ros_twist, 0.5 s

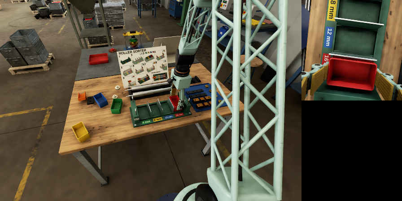R 652 -156 67, 0 0 -100, 100 0 0, 108. Base. Head -15 45. Camera 59 189 738, 68 -18 -71, -26 -97 0

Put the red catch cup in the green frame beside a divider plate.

twist: {linear: {x: 0.000, y: -0.002, z: -0.021}, angular: {x: 0.00, y: 0.00, z: 0.00}}
gripper: {position: 0.100}
cmd_vel: {linear: {x: 0.000, y: 0.000}, angular: {z: 0.000}}
head: {pan: 0.00, tilt: 0.00}
